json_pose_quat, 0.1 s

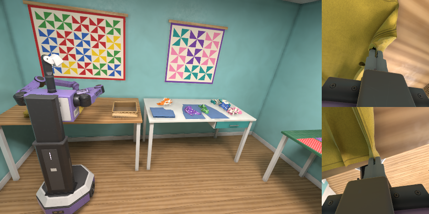R 289 -31 73, 0 -19 -98, -3 -98 19, 2. L 576 -21 105, 4 -12 -99, 28 -95 12, 4. Base. Camera -1315 -672 881, 90 -18 -39, -15 -98 9
{"right": {"position": [0.289, -0.031, 0.073], "rotation": [0.095, 0.995, -0.015, -0.001], "gripper": 0.002}, "left": {"position": [0.576, -0.021, 0.105], "rotation": [0.060, 0.988, 0.141, 0.009], "gripper": 0.004}, "base": [0.000, 0.000, 0.000]}

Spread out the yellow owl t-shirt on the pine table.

{"right": {"position": [0.290, -0.015, 0.065], "rotation": [0.165, 0.986, -0.015, -0.001], "gripper": 0.000}, "left": {"position": [0.576, 0.004, 0.093], "rotation": [0.121, 0.979, 0.161, 0.019], "gripper": 0.006}}
